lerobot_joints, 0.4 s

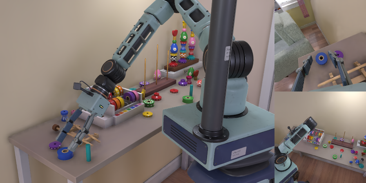R joints 13 62 52 123 4 4 89, 313 394 55, -16 68 -71, 97 23 0, 67. Torso joints 379. Base. Camera -613 630 591, 82 -44 -36, -47 -88 1
{"j1.pos": 12.9, "j2.pos": 62.4, "j3.pos": 51.7, "j4.pos": 123.0, "j5.pos": 4.1, "j6.pos": 4.4, "j7.pos": 88.9, "grip.pos": 48, "t1.pos": 378.5, "forward.pos": 0.0, "left.pos": 0.0, "turn_left.pos": 0.0}

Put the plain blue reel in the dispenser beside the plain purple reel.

{"j1.pos": 12.4, "j2.pos": 64.9, "j3.pos": 50.4, "j4.pos": 122.1, "j5.pos": 3.4, "j6.pos": 3.4, "j7.pos": 87.7, "grip.pos": 48, "t1.pos": 378.5, "forward.pos": -0.2, "left.pos": -0.3, "turn_left.pos": 0.0}
